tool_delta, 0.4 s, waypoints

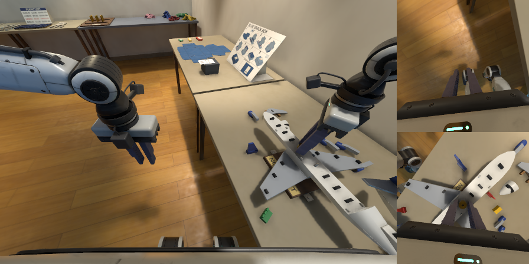R 333 346 242, 0 100 0, 64 0 77, 31. L -161 367 208, 0 100 0, 100 0 -2, 25. Base. Head 0 49. Camera 476, 0 75 66, 100 0 0

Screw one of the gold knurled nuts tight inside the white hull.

R500500500500500397500 L500500500 B500500500 E500500
